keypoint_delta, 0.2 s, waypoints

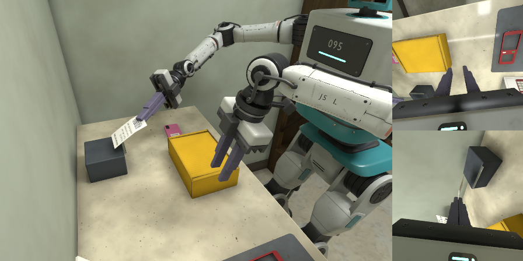R -157 376 643, -46 30 -84, 35 93 14, 0. L 63 398 445, -26 96 8, 37 18 -91, 32. Base. Camera 540, 1 54 84, 100 -1 0

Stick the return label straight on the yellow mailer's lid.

R557515497506474492499467489 L500500500 B500500500
